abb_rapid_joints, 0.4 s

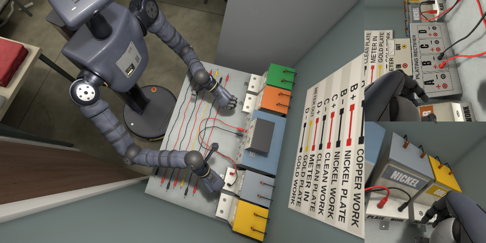R joints 48 24 -28 83 12 -81 36, 701 -275 123, 14 -8 -99, 95 -28 16, 11, tips 15 28 124, 16 65 125, 6 44 74, -10 40 66, -22 39 59. L joints 28 15 -35 113 -8 -70 -22, 612 115 130, 65 46 -60, -66 74 -15, 11, tips 15 -28 124, 15 -66 125, 6 -43 74, -10 -40 66, -21 -39 59. Torso joints 663. Base. Camera 573 -275 975, -17 20 -97, 88 48 -5
T_ROB_R: MoveAbsJ [47.9,24.5,-28.0,83.5,11.6,-81.2,35.7], vmax, fine, tool0;
T_ROB_R: g_MoveTo 11.0;
T_ROB_R: Set_thumb [15.2,28.4,124.2];
T_ROB_R: Set_index [15.5,65.0,125.2];
T_ROB_R: Set_middle [6.3,43.8,74.3];
T_ROB_R: Set_ring [-9.9,40.1,66.2];
T_ROB_R: Set_little [-21.5,39.3,59.2];
T_ROB_L: MoveAbsJ [27.7,15.1,-35.1,112.5,-8.2,-69.9,-21.8], vmax, fine, tool0;
T_ROB_L: g_MoveTo 11.5;
T_ROB_L: Set_thumb [14.8,-27.9,124.2];
T_ROB_L: Set_index [14.9,-65.5,125.2];
T_ROB_L: Set_middle [6.4,-43.3,74.2];
T_ROB_L: Set_ring [-9.6,-40.4,66.3];
T_ROB_L: Set_little [-21.2,-38.8,59.3];
Set_torso [663.4];
Set_base [0.0,0.0,0.0];

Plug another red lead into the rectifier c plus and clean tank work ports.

T_ROB_R: MoveAbsJ [49.2,26.9,-34.4,86.5,8.2,-85.1,27.8], vmax, fine, tool0;
T_ROB_R: g_MoveTo 11.2;
T_ROB_R: Set_thumb [15.3,27.9,124.2];
T_ROB_R: Set_index [15.4,64.6,125.3];
T_ROB_R: Set_middle [6.2,43.8,74.5];
T_ROB_R: Set_ring [-9.9,40.1,65.7];
T_ROB_R: Set_little [-21.3,39.3,59.3];
T_ROB_L: MoveAbsJ [26.9,12.6,-34.1,114.9,-18.0,-81.5,-18.1], vmax, fine, tool0;
T_ROB_L: g_MoveTo 11.4;
T_ROB_L: Set_thumb [14.7,-27.5,124.2];
T_ROB_L: Set_index [15.3,-66.0,125.2];
T_ROB_L: Set_middle [6.4,-43.3,74.5];
T_ROB_L: Set_ring [-9.6,-40.5,66.5];
T_ROB_L: Set_little [-21.0,-38.8,59.3];
